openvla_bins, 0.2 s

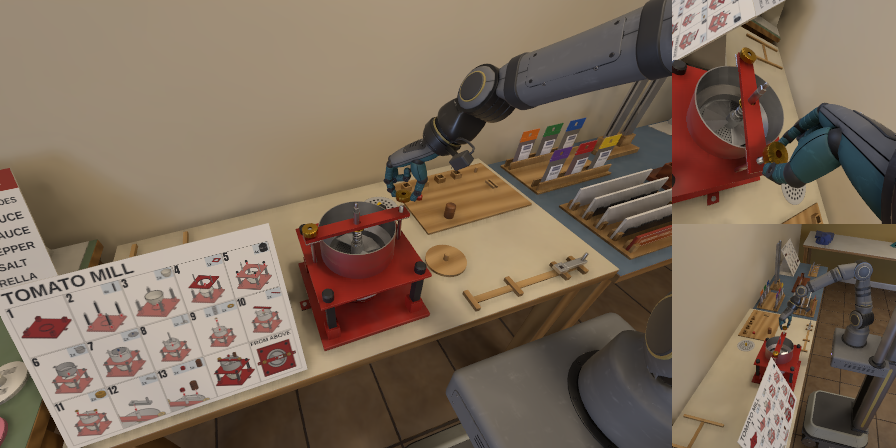R 126 -57 594, 8 75 66, -89 -25 39, 14, tips 12 20 104, 13 56 105, 6 37 53. Base. Camera 1409, -6 -73 -68

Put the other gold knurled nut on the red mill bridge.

127 130 130 129 127 129 0 128 128 128 128 128 128 128 128 128 128 128 128
